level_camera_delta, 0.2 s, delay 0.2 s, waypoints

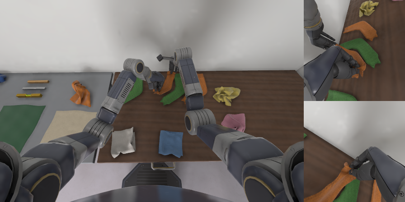R 126 568 587, -1 100 0, 2 0 100, 0, tips 16 41 125, 23 53 126, 6 52 126, -13 47 122, -28 49 110. L 31 568 442, 0 100 0, -87 0 -50, 0, tips 14 -41 125, 22 -53 126, 2 -49 125, -13 -47 121, -27 -49 110. Base. Head 0 57. Camera 1470, 0 84 54, 100 0 0

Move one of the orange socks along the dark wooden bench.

R505500500500500499501t505542475i495475488m499487493r500501500l500500500 L505500500501500500500t506457475i497525488m503509494r500500500l500499500 B499500500
